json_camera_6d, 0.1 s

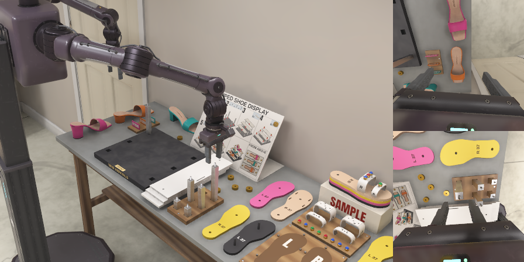R 64 99 1710, -1 88 48, -73 32 -60, 44. L -410 -292 2294, 0 88 48, -56 -40 73, 110. Base. Camera 1106, 1 -88 -48
{"right": {"position": [0.064, 0.099, 1.710], "rotation": [0.685, 0.356, -0.635, -0.728, 0.325, -0.604], "gripper": 0.044}, "left": {"position": [-0.410, -0.292, 2.294], "rotation": [-0.828, 0.266, -0.494, -0.561, -0.396, 0.727], "gripper": 0.110}, "base": [0.000, 0.000, 0.000]}

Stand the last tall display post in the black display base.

{"right": {"position": [0.071, 0.105, 1.699], "rotation": [0.680, 0.349, -0.645, -0.733, 0.323, -0.598], "gripper": 0.044}, "left": {"position": [-0.410, -0.292, 2.294], "rotation": [-0.828, 0.266, -0.494, -0.561, -0.395, 0.727], "gripper": 0.110}, "base": [0.000, 0.000, 0.000]}
